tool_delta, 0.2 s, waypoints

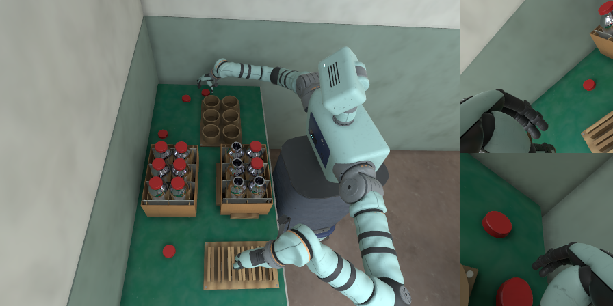R -72 1047 1092, 0 100 0, -88 0 47, 67, tips 12 -1 105, 20 79 106, 5 79 105. L 94 774 138, 0 100 -1, 98 0 20, 16, tips 12 -26 105, 20 -54 105, 5 -54 106. Base. Camera 1086, 5 84 54, 100 -6 0

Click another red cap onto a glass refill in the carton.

R501499523500500500488t500507500i500494500m500491500 L500500500500500500499t500500500i500500500m500500500 B500500500
